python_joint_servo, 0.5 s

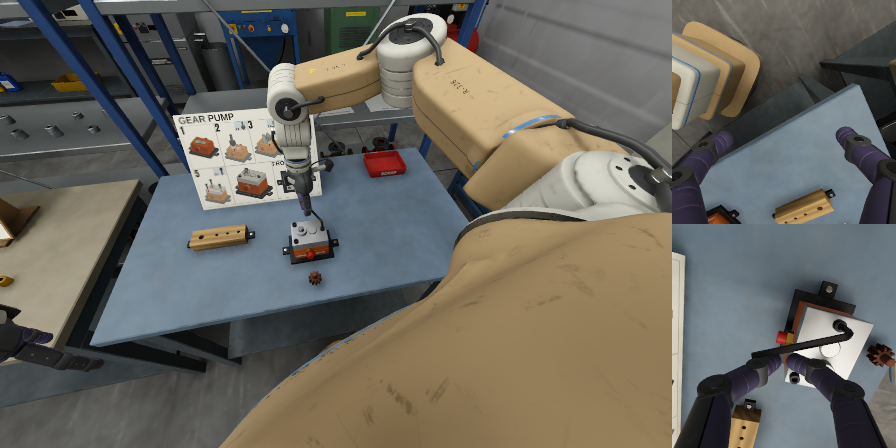R joints 99 27 -112 81 -72 11 -18, 448 -260 125, 0 1 -100, -95 31 0, 4, tips 0 -11 146, 0 10 147. L joints 114 29 -116 102 -71 17 12, 402 237 191, 1 -2 -100, 86 50 0, 97, tips 0 57 146, 0 -56 146. Torso joints 597. Base. Head -41 52. Camera 74 -45 599, 46 -41 -79, -66 -75 0
right.servo_j([1.734, 0.477, -1.963, 1.421, -1.260, 0.192, -0.307])
right.gripper.move(0.004)
right.move_thumb(0.000, -0.011, 0.146)
right.move_index(0.000, 0.010, 0.147)
left.servo_j([1.987, 0.500, -2.020, 1.782, -1.235, 0.293, 0.211])
left.gripper.move(0.097)
left.move_thumb(0.000, 0.057, 0.146)
left.move_index(0.000, -0.056, 0.146)
torso.move(0.597)
base.move(0.000, 0.000, 0.000)
head.move(-0.720, 0.910)

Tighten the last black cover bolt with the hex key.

right.servo_j([1.769, 0.523, -2.029, 1.464, -1.219, 0.199, -0.103])
right.gripper.move(0.014)
right.move_thumb(0.000, -0.019, 0.149)
left.servo_j([1.988, 0.499, -2.019, 1.785, -1.236, 0.292, 0.216])
head.move(-0.719, 0.910)
